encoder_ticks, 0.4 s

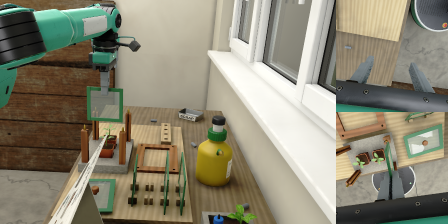R joints 111 33 -94 108 -71 92 -102, 512 -98 285, 0 0 -100, -6 -100 0, 3. L joints 111 67 -90 122 107 -101 -33, 451 318 282, 0 0 -100, -100 1 0, 70. Torso joints 574. Base. Camera 668 -1088 567, 4 95 -32, 100 -2 6
3310,2423,981,3279,1238,3094,892,3,3307,2809,1019,3442,3261,897,1670,70,574,0,0,2048

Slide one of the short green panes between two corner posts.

3294,2418,982,3297,1222,3084,881,0,3306,2809,1019,3442,3261,897,1670,70,574,0,0,2048
